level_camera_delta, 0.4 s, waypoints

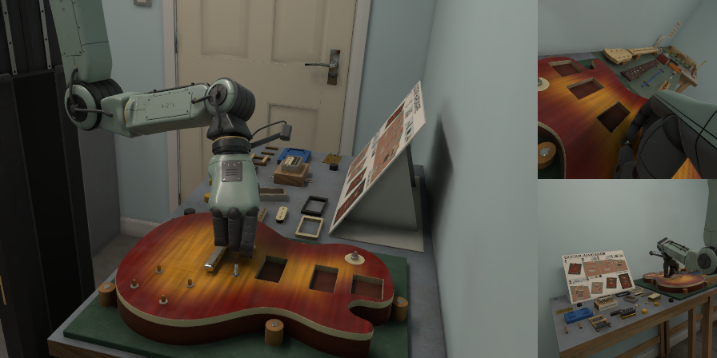R -16 437 712, 9 100 0, 1 0 -100, 5, tips 23 38 129, 24 71 131, 8 54 86, -14 50 77. Base. Camera 498, 2 39 92, 100 -5 0

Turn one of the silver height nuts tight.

R501501500500500500504t491498499i508503500m500500500r500500499 B500500500
